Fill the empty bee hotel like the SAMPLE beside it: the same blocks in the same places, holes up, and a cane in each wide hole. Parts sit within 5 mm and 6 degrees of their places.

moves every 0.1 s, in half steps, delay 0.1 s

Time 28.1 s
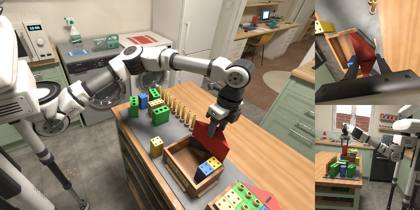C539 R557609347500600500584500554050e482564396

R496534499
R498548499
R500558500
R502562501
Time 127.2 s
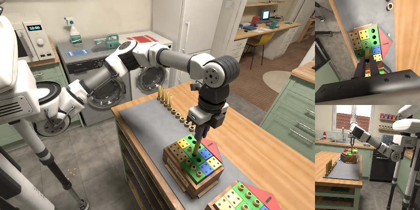C539 R539602335501600500584499554013e478561400

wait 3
R500500500
R498502501
R498506501
R500510500
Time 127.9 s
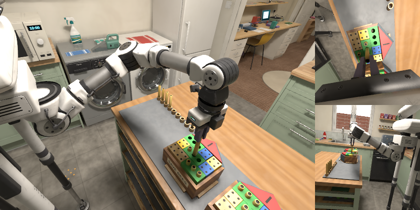C539 R539603335501600500584499554013e478562400

R500510500
R500506500
hold
hold
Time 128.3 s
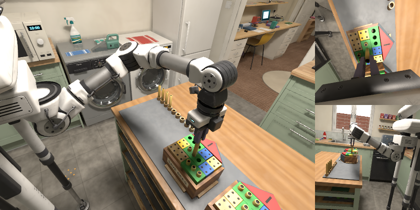C539 R539604335501600500584499554013e478562401

R500522500
R500544500
R500568500
R501578502
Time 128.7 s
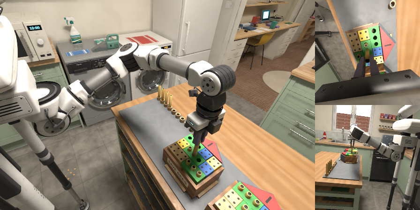C539 R539610335501600500584499554013e479565402

R500574500
R500558500
R500534500
R500516500
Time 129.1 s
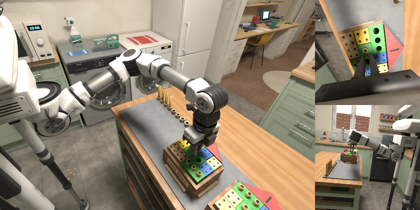C539 R539623335501600500584499554013e480571404

R500506500
R500502500
hold
hold
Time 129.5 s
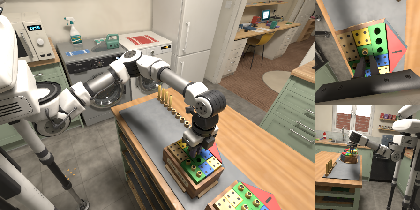C539 R539625335501600500584499554013e480571404

R500500500500500500513
hold
hold
hold
hold
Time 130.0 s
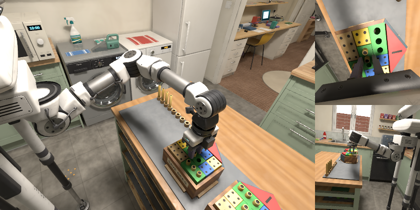C539 R539625335501600500584499554026e480571404

hold
R500490500
R500474500
R498462507
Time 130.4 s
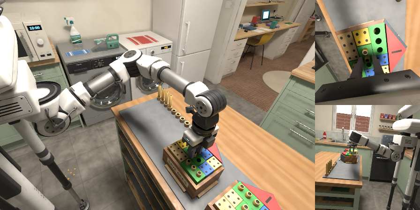C539 R539623335501600500584499554026e479570404

R498464520
R495474545
R489488574
R485496601
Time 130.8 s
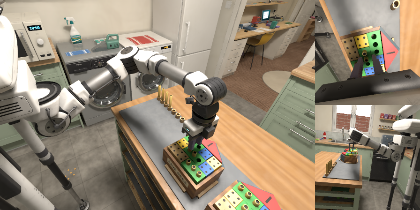C539 R538617344501600500584499554026e475568409

R481500617
R481500623
R481500625
R481502625
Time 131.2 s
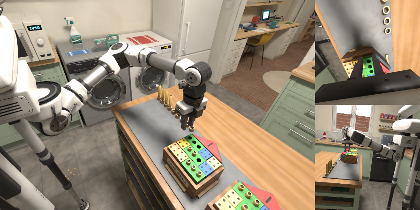C539 R534617368501600500584499554026e461570422

R481500623
R481500623
R483500622
R483500624
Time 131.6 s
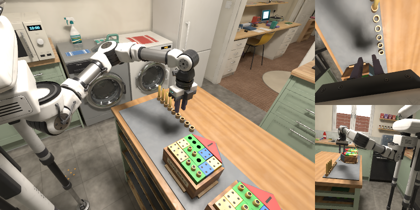C539 R530617393501600500584499554026e448572431

R483500624
R482500618
R483502610
R487504588
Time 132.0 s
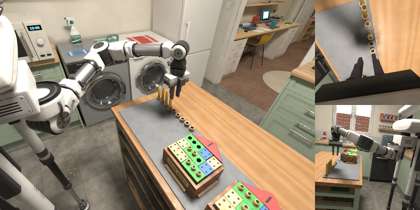C539 R526617417501600500584500554026e438575435

R491512561
R495522533
R498534513
R501538502
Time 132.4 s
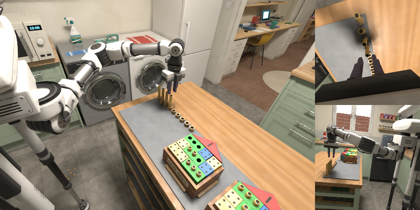C539 R525621425501600500584500554026e435577437

R500534500
R500524500
R500516500
hold
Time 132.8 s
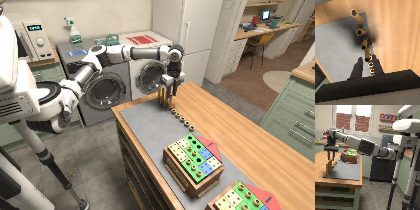C539 R525627426501600500584499554026e435580438

R500504500
hold
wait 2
R500500500500498500481
hold
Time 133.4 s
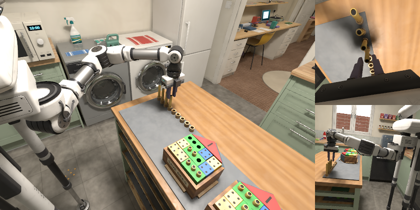C539 R525627426501600500584499554026e435580438

hold
hold
hold
hold
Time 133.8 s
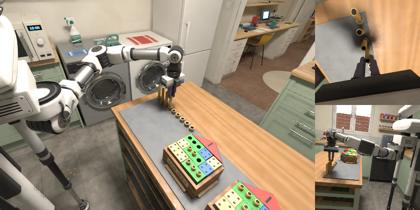C539 R525627426501600500584499554013e435580438

R500488500
R500470500
R501438498
R501408496
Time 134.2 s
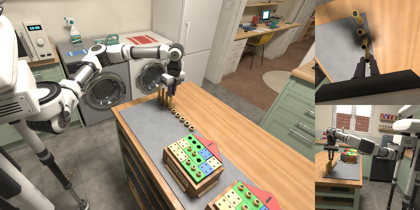C539 R525621425501600500584499554013e435577437

R503390482
R508390458
R513408427
R517432399
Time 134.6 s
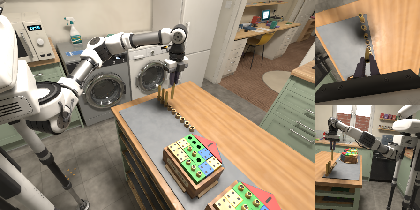C539 R526600417501600500584499554013e440566432

R520460381
R522484372
R524496372500502500500
R524500372
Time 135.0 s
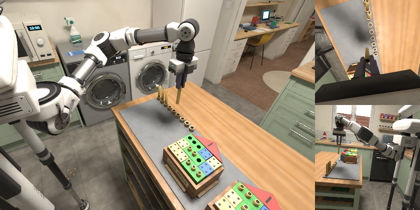C539 R531595393501600501584499554013e449561425

R524500372
R522502372
R522502374498500501500
R522500372
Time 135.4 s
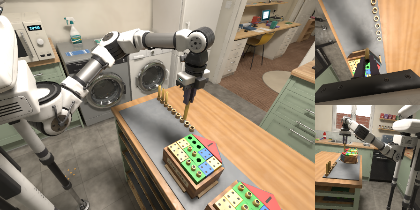C539 R536595367500600500584499554013e462558415

R524498372
R524500372
R522500380e567518432
R517502397e561526438
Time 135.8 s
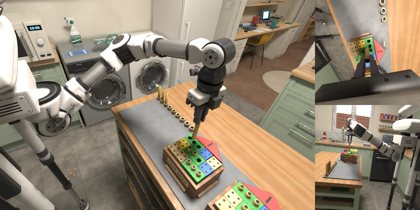C539 R541595341500600500584500554013e475558401

R515510424
R509520455
R504528478
R500530494
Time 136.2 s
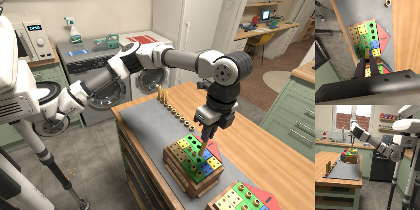C539 R543598330500600500584500554013e482561394

R499526498
R501516502
R501510502
hold
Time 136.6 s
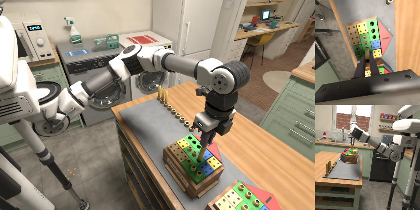C539 R543602330501600500584500554013e482563395

hold
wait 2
R500504500
R498508499499500498500
R498512499
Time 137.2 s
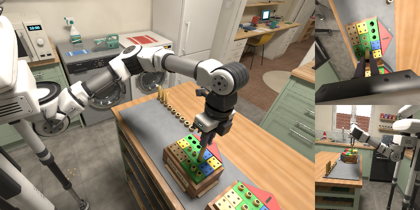C539 R543603330501600500584499554013e482563395

hold
hold
hold
R501522502
R501546502
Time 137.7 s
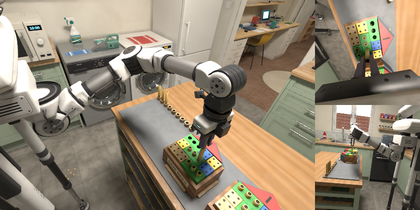C539 R542604330501600499584499554013e482564396

R501570502
R500578500
R498572501
R500556500
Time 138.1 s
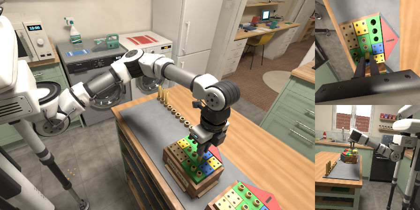C539 R542618330501600500584499554013e483571399

R500534500
R500518500
R500506500
hold
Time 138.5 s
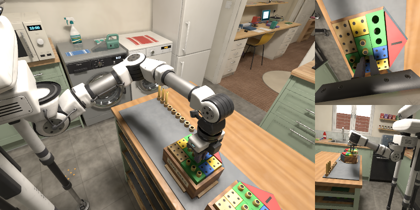C539 R543625330501600499584499554013e483573400

hold
R500500500500500500513
hold
hold
hold
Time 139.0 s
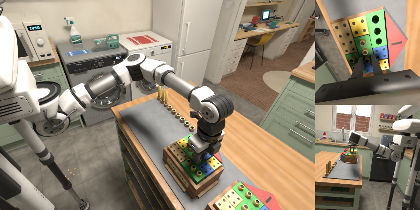C539 R542625330501600499584499554026e483573400

R500490500
R500474500
R498462507
R496464520
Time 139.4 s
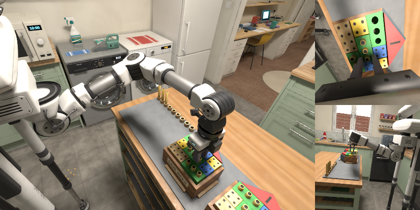C539 R542620330502600499584499554026e483571400

R491476547
R485488576
R478496601
R475500616
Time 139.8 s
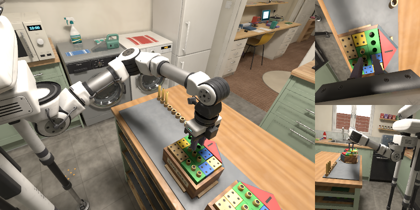C539 R539617344502600499584499554026e475570409

R475500623
R475500625
R475500623
R473500623
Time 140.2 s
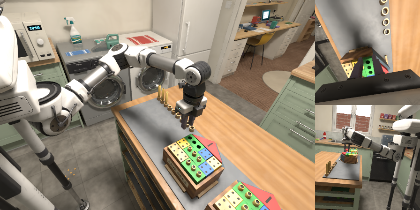C539 R534617369502600499584499554026e461571423

R473500623
R475500625
R475500625
R475500625502500501500
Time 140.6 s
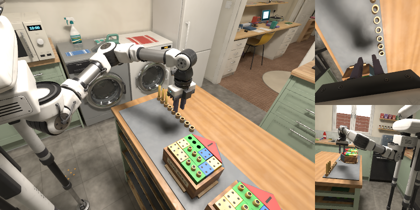C539 R528617394501600499584499554026e446574432

R475500623
R475500623
R475502618
R477500611
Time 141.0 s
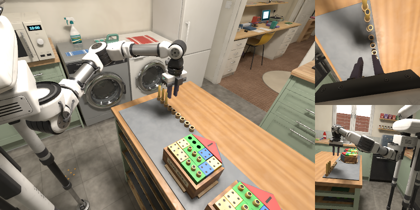C539 R523617419501600500584499554026e435576437

R481504589
R488512562
R494524535
R498534513
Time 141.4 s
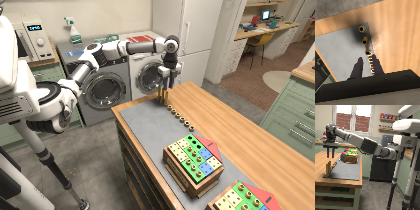C539 R520619433501600500584499554026e430578439

R499538502
R500534500
R500524500
R500516500
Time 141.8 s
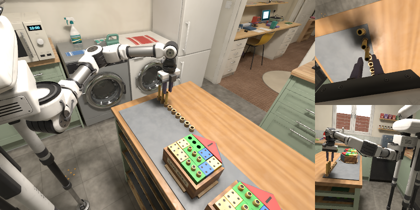C539 R520626433501600500584499554026e430581439

R500508500
hold
hold
R500500500500500500481
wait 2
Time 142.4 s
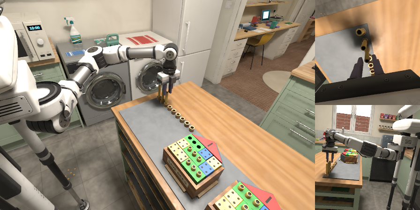C539 R520627433501600500584499554026e429582440

hold
hold
hold
R499496498
R499478498
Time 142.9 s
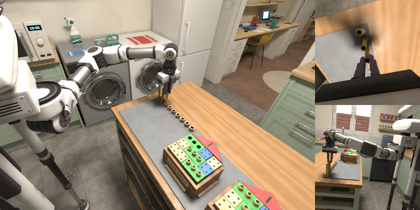C539 R520627433501600500584499554013e429582440

R500454500
R501420498
R503396491
R509392466
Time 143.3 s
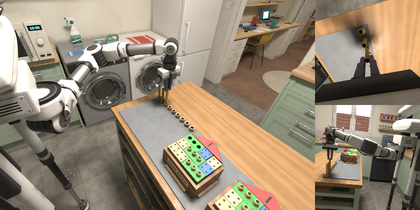C539 R520616433501600500584499554013e431575438

R514408437
R522440406
R527468383
R530488372
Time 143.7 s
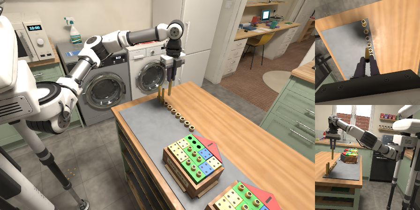C539 R523599419501600501584499554013e438566432

R531496369
R531500369498500501500
R531502369
R531502369
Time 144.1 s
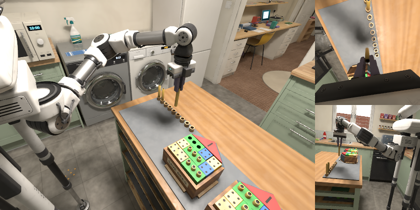C539 R530598392500600500584500554013e451563426

R529500370
R529500374
R528500385
R523500410
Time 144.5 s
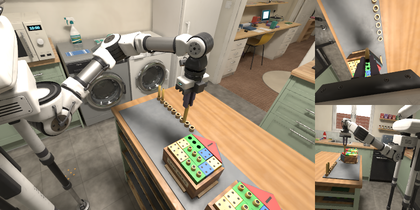C539 R536599366500600500584500554013e464560415

R514502437
R507510467
R502518487
R502520499
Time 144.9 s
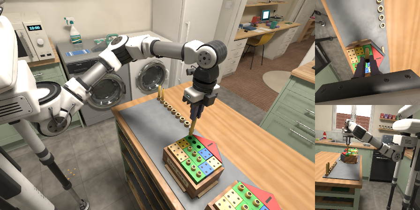C539 R539600355501600500584499554013e469561410

R501514502
R500506500
hold
R500500500
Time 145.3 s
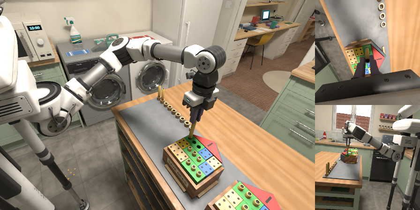C539 R539602355501600500584500554013e469561411

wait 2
R500502500
R498506501
R498512501501500498500
R498510501
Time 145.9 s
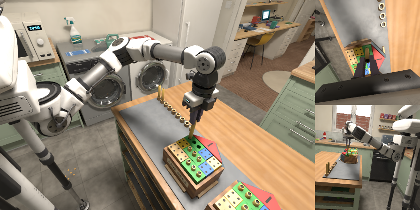C539 R539603355501600500584499554013e469562411

hold
hold
R500522500
R500546500
R500570500
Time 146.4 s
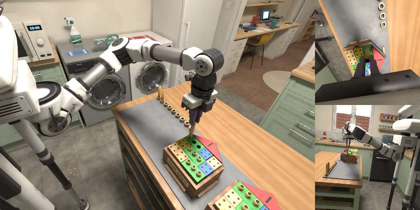C539 R539607355502600500584498554013e469564412

R502578499
R500572500
R500556500
R500534500
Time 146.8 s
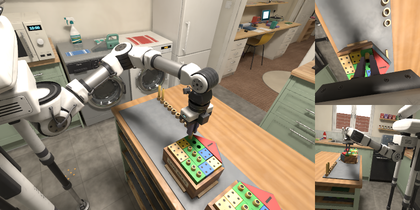C539 R539621355502600500584498554013e470570415

R499518498
R500506500
hold
hold
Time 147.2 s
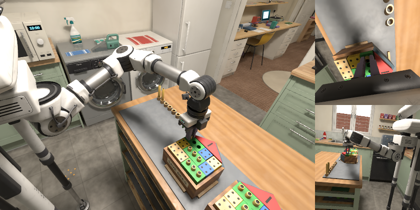C539 R539625355502600500584498554013e470571415

R500500500500500500513
hold
hold
hold
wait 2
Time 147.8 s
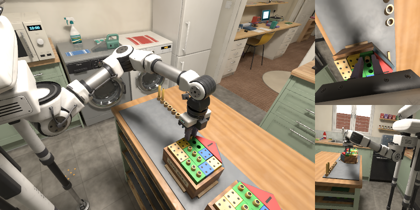C539 R539625355502600500584498554026e470571415

R500490500
R500472500
R498462507
R494464523
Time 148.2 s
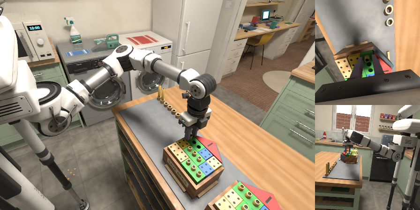C539 R539621355502600500584498554026e469569415

R487478552
R477490584
R470498609
R468500623
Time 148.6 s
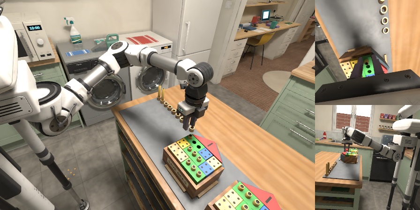C539 R535617367502600500584498554026e460568422

R467500625
R466500628
R466500628501500502500
R466500628
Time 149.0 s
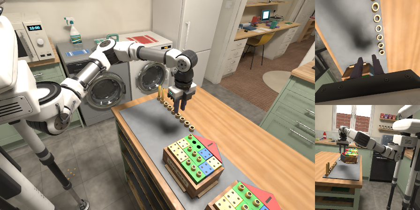C539 R528617393502600500584498554026e444571432

R466500628
R467500627
R467500627
R466500623
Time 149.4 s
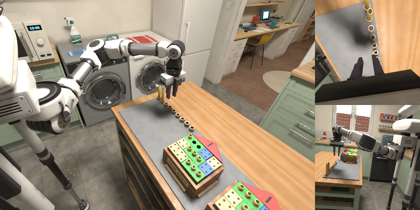C539 R521617418501600500584499553026e431574437

R470504609501498502500
R478510586
R486520557
R492532528
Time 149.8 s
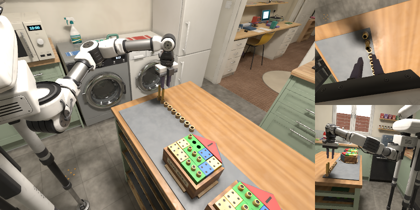C539 R515618439500600500584500554026e425576439

R498538509
R502536499
R502526499
R500518500
